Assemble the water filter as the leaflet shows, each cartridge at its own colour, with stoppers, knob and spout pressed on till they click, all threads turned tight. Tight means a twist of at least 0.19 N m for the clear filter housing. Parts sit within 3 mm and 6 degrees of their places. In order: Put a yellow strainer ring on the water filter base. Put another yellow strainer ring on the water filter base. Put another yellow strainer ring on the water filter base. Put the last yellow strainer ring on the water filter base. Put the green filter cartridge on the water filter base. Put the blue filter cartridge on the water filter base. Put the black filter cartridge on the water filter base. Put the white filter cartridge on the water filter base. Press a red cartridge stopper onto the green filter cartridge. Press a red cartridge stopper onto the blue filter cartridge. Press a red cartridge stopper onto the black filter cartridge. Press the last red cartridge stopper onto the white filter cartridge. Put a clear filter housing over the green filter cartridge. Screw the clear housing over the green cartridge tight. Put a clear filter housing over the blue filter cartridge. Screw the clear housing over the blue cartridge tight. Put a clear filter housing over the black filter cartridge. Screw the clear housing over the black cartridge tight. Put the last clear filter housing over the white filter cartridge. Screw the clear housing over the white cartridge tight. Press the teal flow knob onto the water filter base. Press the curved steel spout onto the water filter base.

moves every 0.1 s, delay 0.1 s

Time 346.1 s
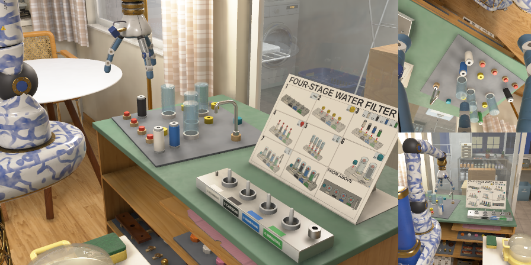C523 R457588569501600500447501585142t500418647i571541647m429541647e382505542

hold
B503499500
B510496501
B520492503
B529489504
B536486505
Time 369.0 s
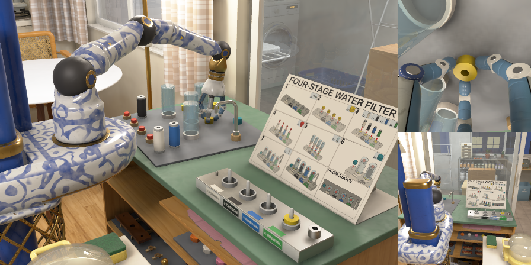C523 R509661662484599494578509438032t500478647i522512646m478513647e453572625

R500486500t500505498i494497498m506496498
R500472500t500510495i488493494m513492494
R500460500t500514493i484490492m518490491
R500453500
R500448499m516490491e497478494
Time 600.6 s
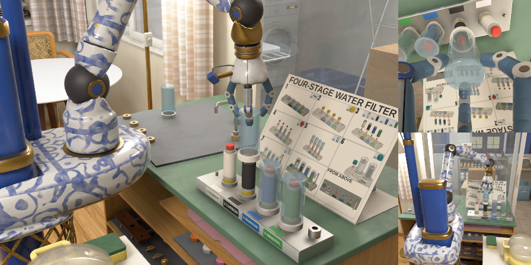C523 R530602513508599510513489599048t500468646i528516646m473516646e464515553

R501523501i482489493m516489494
R500532501e515509506
R499536500e517511506
R500536500
R500529500
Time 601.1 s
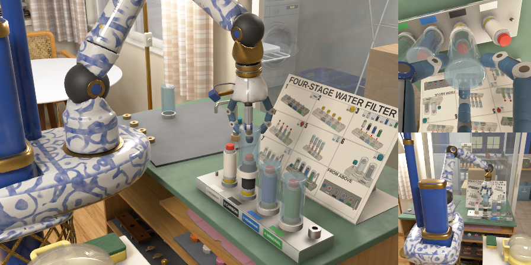C523 R531616513506600507514492599048t500468646i528516646m473515646e470519556

R499520500
R499510500
hold
hold
hold
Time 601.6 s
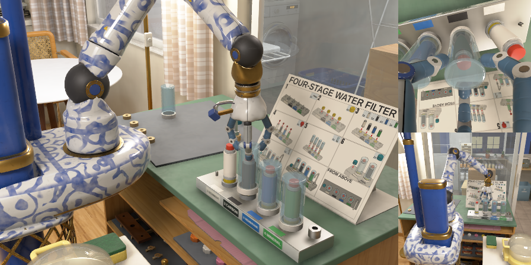C523 R531625513507600507513492599048t500468646i528516646m473515646e475522556

R500502500
R501504500
R501505499
R500505499
R499504500
R500502500
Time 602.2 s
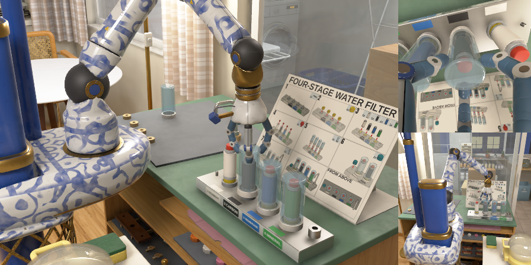C523 R531628513506600507513492599048t500468646i528516646m473515646e476523555

Ri482487493m517490493
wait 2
R500501500t500508498i491493497m509495497
R500500499t500501500i499500500m500500501
Rt500499500i501501500m499500500
Rt500498500i501501500m499500500
R500500500t500498500i501500500m499500500
R499498500t500497500i502501500m498501500
R499492500t500493500i507503500m492504500
